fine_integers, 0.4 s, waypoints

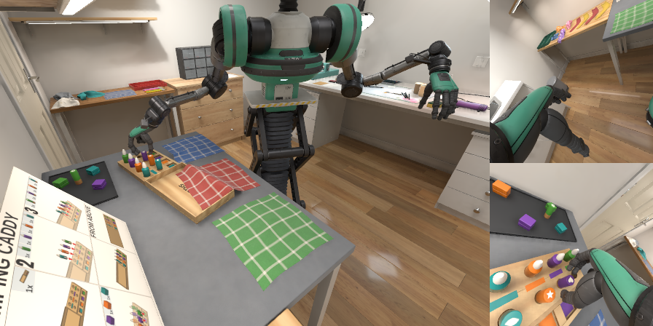R 43 -599 65, -5 -2 -100, -27 -96 3, 40, tips 15 19 124, 23 74 125, 6 74 126, -10 40 66, -21 39 59. L 240 502 221, 0 0 -100, -94 34 0, 96, tips 15 12 123, 21 -106 124, 4 -106 125, -13 -107 122, -28 -104 102. Base. Camera 940 -320 512, -84 14 -52, 18 98 -2
4340,-59881,6508,30848,-4212,-753,3986,1457,1921,12441,2343,7370,12525,637,7445,12571,-980,4020,6599,-2120,3881,5936,23988,50247,22144,18085,-25655,-14,9600,1505,1200,12308,2110,-10568,12423,396,-10621,12529,-1255,-10690,12154,-2815,-10438,10221,0,0,0

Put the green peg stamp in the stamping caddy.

5023,-61382,10619,30853,-4189,-755,3958,1473,1892,12442,2339,7364,12527,633,7518,12567,-990,4017,6530,-2150,3877,5868,24001,50261,22134,18084,-25654,-12,9600,1503,1200,12308,2112,-10568,12423,395,-10621,12529,-1256,-10690,12154,-2815,-10438,10221,-3,4,1
